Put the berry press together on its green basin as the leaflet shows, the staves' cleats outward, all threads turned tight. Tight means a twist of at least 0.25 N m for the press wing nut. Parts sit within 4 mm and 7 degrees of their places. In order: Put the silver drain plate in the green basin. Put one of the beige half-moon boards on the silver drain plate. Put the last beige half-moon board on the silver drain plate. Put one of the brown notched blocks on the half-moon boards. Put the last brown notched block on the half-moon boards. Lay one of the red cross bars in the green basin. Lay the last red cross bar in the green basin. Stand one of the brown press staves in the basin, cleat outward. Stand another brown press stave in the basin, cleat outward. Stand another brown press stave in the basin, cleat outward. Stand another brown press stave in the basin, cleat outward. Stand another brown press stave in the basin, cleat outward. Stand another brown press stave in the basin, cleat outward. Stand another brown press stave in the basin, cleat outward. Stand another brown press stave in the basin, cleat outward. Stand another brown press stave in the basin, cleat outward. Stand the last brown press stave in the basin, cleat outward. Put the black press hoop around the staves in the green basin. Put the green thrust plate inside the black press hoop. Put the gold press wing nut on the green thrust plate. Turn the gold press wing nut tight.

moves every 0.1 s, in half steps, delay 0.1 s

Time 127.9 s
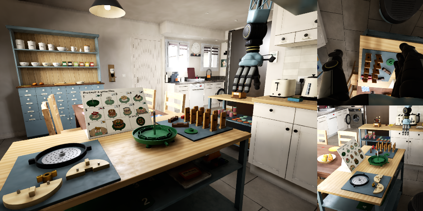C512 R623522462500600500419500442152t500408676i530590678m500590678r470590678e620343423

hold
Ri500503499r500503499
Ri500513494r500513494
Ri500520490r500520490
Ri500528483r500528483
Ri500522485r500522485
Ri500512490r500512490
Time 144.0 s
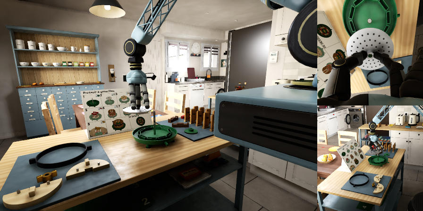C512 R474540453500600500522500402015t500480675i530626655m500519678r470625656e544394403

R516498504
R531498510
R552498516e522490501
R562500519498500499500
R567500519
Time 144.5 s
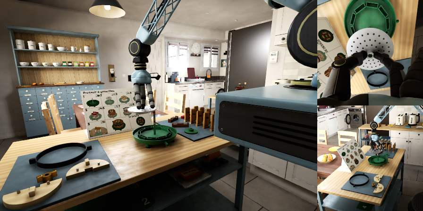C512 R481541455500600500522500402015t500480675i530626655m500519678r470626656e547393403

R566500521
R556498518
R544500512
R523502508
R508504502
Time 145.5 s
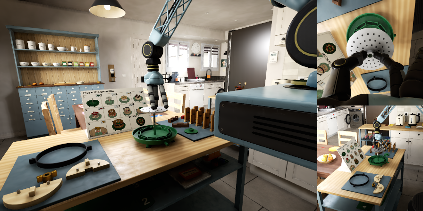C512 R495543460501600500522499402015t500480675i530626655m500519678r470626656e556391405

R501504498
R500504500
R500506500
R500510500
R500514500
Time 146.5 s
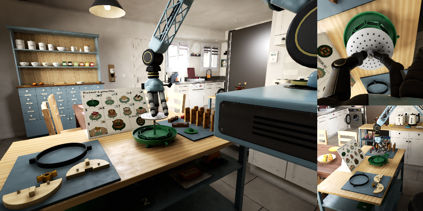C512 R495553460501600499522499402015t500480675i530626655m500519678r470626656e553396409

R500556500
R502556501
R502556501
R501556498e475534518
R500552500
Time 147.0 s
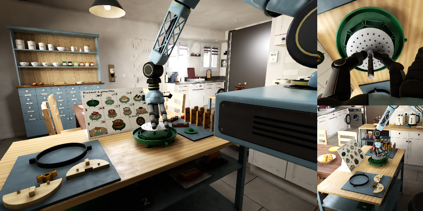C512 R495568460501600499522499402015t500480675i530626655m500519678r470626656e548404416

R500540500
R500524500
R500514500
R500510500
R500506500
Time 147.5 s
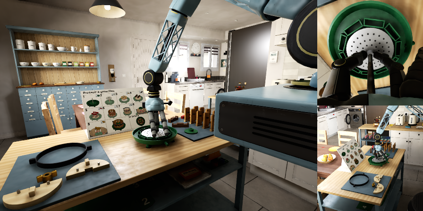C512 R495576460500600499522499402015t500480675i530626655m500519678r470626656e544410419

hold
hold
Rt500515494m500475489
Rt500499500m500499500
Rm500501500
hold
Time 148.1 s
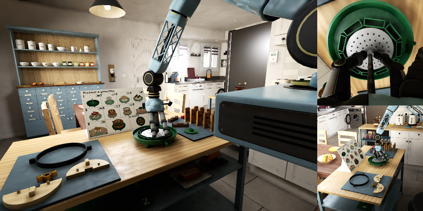C512 R495577460500600500522499402017t500479675i530626655m500519678r470626656e544411419

Rt500500499m500500499
Rm500500499
Rt500495500m500504500
R500496500t500490501i500499501m500508500r500500501
R500484500m500508500
R500468500t500495501m500504500r500499501
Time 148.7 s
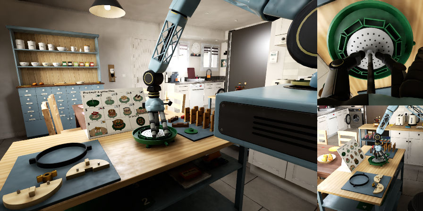C512 R495576460501600499522499402030t500472675i530626656m500526678r470626656e544411419

R500452500500502500500i500499501
R500438500500506500500
R500418500500516500500
R500396500500524500500
R501378498500530500500e527430437
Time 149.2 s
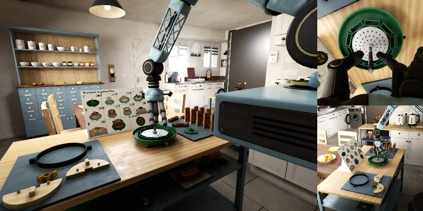C512 R495561460500600500515500401036t500469676i530625657m500529678r470625657e548402414

R495368493498532499500e524430429
R478370477498532499500e515434424
R462382457498534499500
R439414431500534500500
R422446411500534500500
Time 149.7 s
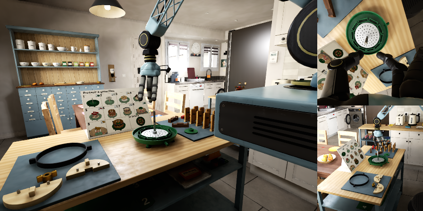C512 R490529454500600500486500401036t500469676i530625657m500529678r470625657e553385395

R411476399498532499500
R408490397498532499500
R409500395498532499500
R409504395500534500500
R410518396500534500500
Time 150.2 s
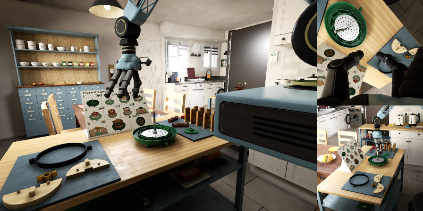C512 R468524428500600500458500409036t500469676i530625657m500529678r470625657e543380381

R412534401500532500500
R417556409500532500500e422528468
R425576415500534500500e416538471
R437594423500534500500e412548478
R443606436499532502500e412556483
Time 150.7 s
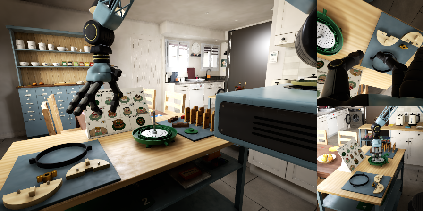C512 R446537404501600500432501426036t500469676i530625657m500529678r470625657e524386372

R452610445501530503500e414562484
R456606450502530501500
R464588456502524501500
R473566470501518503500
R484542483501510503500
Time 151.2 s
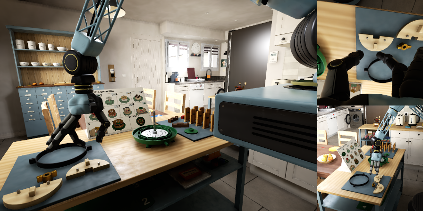C512 R434563391501600500416501445036t500469676i530625657m500529678r470625657e503401367

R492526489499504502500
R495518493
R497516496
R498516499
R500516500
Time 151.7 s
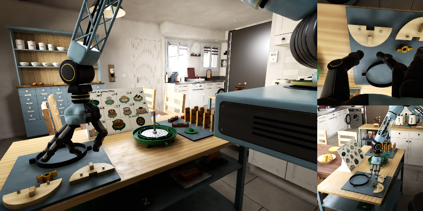C512 R432569388500600500414500448036t500469676i530625657m500529678r470625657e498407366

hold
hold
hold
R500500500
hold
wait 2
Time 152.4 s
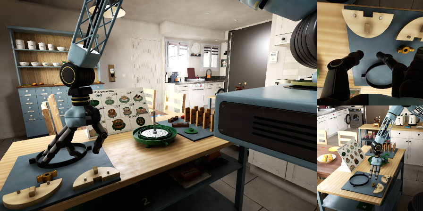C512 R432571388500600500415500448036t500469676i530625657m500529678r470625657e497408367

R509488491500502500500
R518476478
R536470458500502500500
R548476444500502500500
R550494445
R540510455500502500500
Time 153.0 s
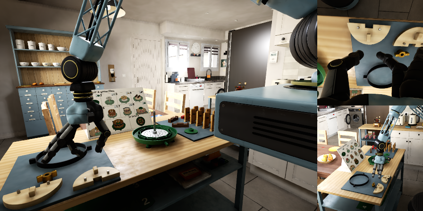C512 R439566381500600500414500449036t500469676i530625657m500529678r470625657e501401362

R523518474
R512518486
R506516494
R504516497
hold
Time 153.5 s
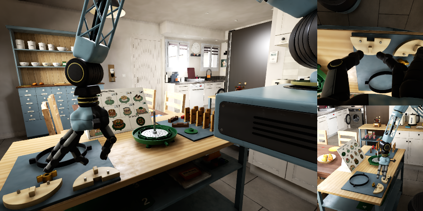C512 R445570374500600500413500450036t500469676i530625657m500529678r470625657e501400359

hold
hold
hold
hold
R500514500t500504500m500496500
R500528500t500506500m500495500
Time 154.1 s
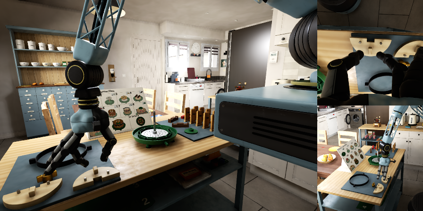C512 R445571374500600500413500450036t500469676i530625657m500529678r470625657e500401359

R498536499m500495500
R498532499t500505500m500495500
R500526500t500505500m500495500
R502520501t500505500m500495500
Rt500505500m500495500
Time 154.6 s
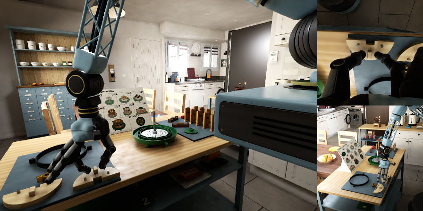C512 R444578374500600500413500450022t500476676i530625657m500522678r470625657e496406360

Rt500505500m500495500
Rt500505500m500495500
Rt500505500m500495500
Rt500501499m500498499
Rt500512495i500498502m500482492r500496503
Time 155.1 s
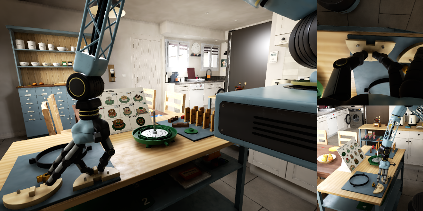C512 R444579374500600500413500450011t500482676i530625657m500516679r470625657e495407360

R500502500t500523489i500494505m500466481r500493506
Rt500531483i500492507m500456471r500493506
Ri500492506m500457472r500492506
R500498500i500492506m500456472r500492506
R502488501i500492506r500492506
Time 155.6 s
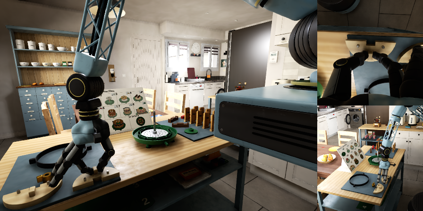C512 R444580374500600500413500450007t500484675i530616664m500514677r470616664e495407360

R504480502i500492505r500492505
R503474506i500492505r500492505
R504470509i500493504r500492505
R508460520i500492504r500492505
R514444530i500493504r500492504e536462501
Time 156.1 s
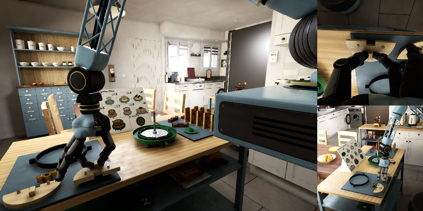C512 R445574375500600500413500450007t500484675i530605671m500514677r470604672e498404361

R522422543t500529485i500494503r500494503e554450506
R527402555i500494503r500496502
R533390565501502498500i500496502r500496502
R534386568
R534390572
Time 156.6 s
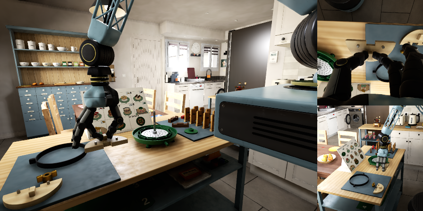C512 R452552388500600500413500451007t500484675i530596676m500514677r470596676e513390363

R538398581498502499500
R546414597
R552432607
R556458616
R558476621
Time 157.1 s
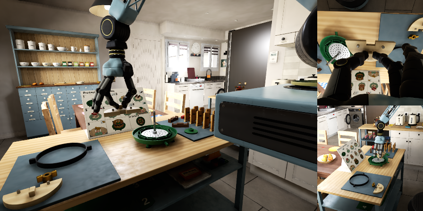C512 R463529412500600500413500451007t500484675i530596676m500514677r470595677e532380367

R561492625501502498500
R561498625
R561500623e516516551
R561500625e515520553
R559510624500502500500e513526561
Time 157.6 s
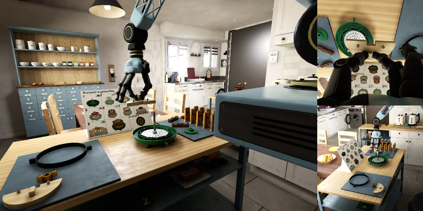C512 R479527443501600500412500452007t500484675i530596676m500514677r470595677e539382380

R557528619e509534568
R547564595
R532598567
R516618533
R507618513503502499500
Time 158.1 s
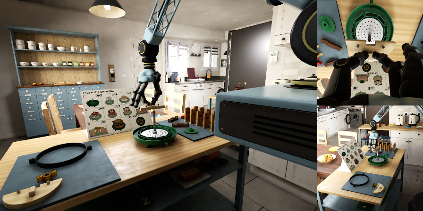C512 R490542467501600499412500453007t500484675i530596676m500514677r470595677e540392398

R501596498
R498572495
R497544496
R501528498
R500518500
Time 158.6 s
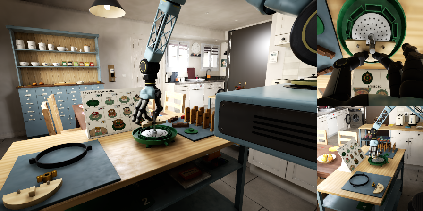C512 R491562468501600500411501454007t500484675i530596676m500514677r470595677e534404408

R501516498
R498518499
R498516499
R500510500
hold
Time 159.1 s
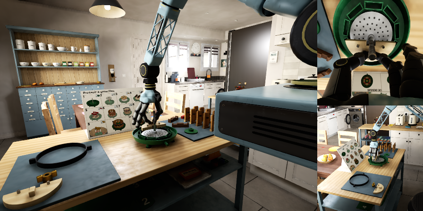C512 R491567468501600500411501454007t500484675i530596676m500514677r470595677e533407409

hold
hold
hold
R501500498501500503500
R501502498500502504500
R501506498
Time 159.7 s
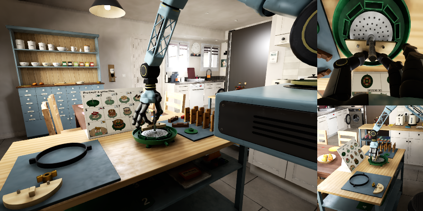C512 R491567468500600500411500454007t500484675i530596676m500514677r470595677e533407410

R498510499
R498508499
R500504500
R501504498
R501506498
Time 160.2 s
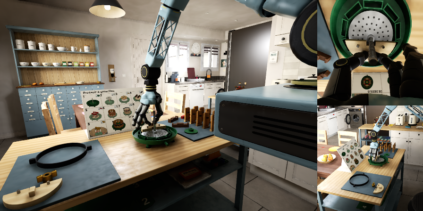C512 R491569468499600500411499454007t500484675i530596676m500514677r470595677e533408411

R500508500
R500508500
R500510500
R500512500
R500512500
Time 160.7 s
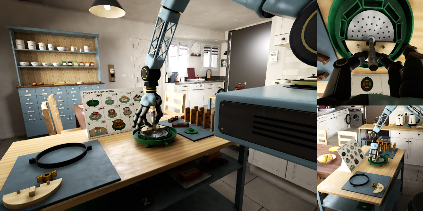C512 R491571468499600500411499454007t500484675i530596676m500514677r470595677e533409412

R500512500
hold
hold
R500500500
hold
Rt500522490i500499500m500465481
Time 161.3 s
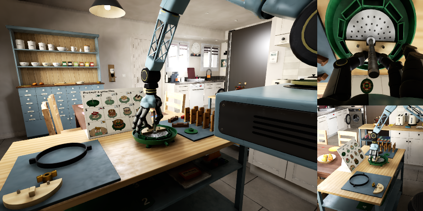C512 R491573468499600500411499454007t500484675i530596676m500514677r470595677e532411413

Rt500508497m500487495
R500498500t500499500i500501500m500500501
Ri500501500m500501500
Rt500500499
Rt500500499m500500499
Rt500498499m500502499
Rt500493500i500509495m500507499r500510495
R500496500t500487501i500516491m500512500r500517491
R500482500t500489501i500521487r500523486
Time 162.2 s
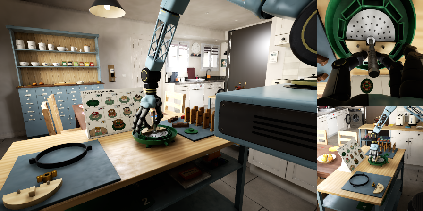C512 R491573468499600500411499454016t500480675i530597676m500519677r470596676e532411413

R500466500i500519487m500506501r500519487
R500448500500506500500
R501436498500518500500i500508493r500507494e505462464
R500412500500536500500r500504496e503450447
R498392495498552499500r500503497
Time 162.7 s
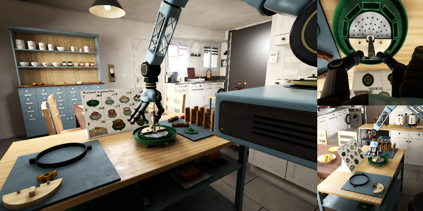C512 R491563468499600500409499459036t500469676i530622660m500529678r470621660e534404408

R486378479498564499500
R469384456499570497500i500501499
R446418426499570497500
R431458404499568497500
R425488394498568499500
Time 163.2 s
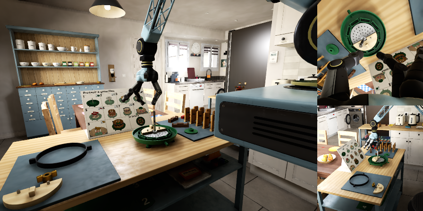C512 R485536459499600500401499513036t500469676i530624657m500529678r470624657e533389388

R423496393500566500500
R424498392500566500500
R424500392498566499500e447498416
R424502392498566499500e447502416
R424502392499566497500
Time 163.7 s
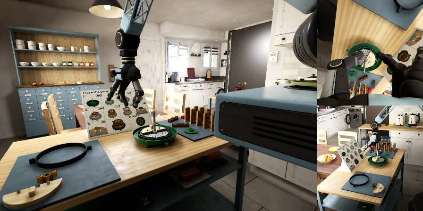C512 R466535432499600500425499566036t500469676i530625657m500529678r470624657e521387367

R424500392501566498500
R424500392500566500500
R424502392499566502500
R423508389500570500500
R419518387500572500500
